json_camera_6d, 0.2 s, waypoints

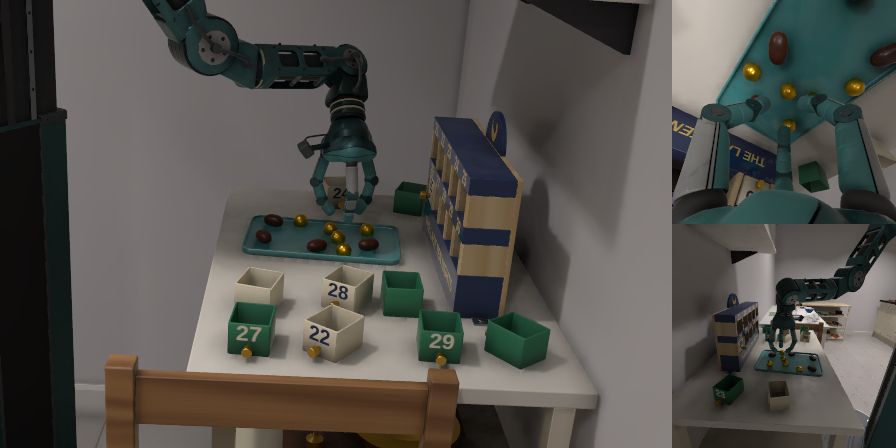R 16 -26 1554, -3 94 34, -16 -34 93, 39, tips 0 -27 152, 23 14 153, -25 15 152. Base. Camera 583, 7 -93 -35
{"arm": {"position": [0.016, -0.026, 1.554], "rotation": [-0.987, 0.021, -0.161, -0.159, -0.338, 0.927], "gripper": 0.039, "thumb": [0.000, -0.027, 0.152], "index": [0.023, 0.014, 0.153], "middle": [-0.025, 0.015, 0.152]}, "base": [0.000, 0.000, 0.000]}

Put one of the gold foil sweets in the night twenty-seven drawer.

{"arm": {"position": [0.008, -0.022, 1.553], "rotation": [-0.989, -0.028, -0.142, -0.123, -0.356, 0.926], "gripper": 0.026, "thumb": [0.000, -0.021, 0.150], "index": [0.015, 0.009, 0.150], "middle": [-0.017, 0.011, 0.149]}, "base": [0.000, 0.000, 0.000]}
